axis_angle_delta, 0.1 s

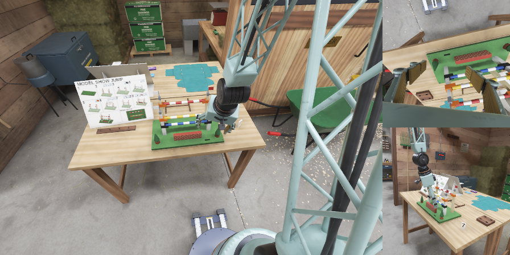R 589 119 161, 36 7 -93, 15 98 13, 132. Base. Camera 58 213 754, 66 3 -75, 4 -100 0

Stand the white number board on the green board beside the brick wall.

position: 1.1 -5.9 -0.5; rotation: 0.10 0.48 -0.87 12.6; gripper: 9.2
base: 0.0 0.0 0.0
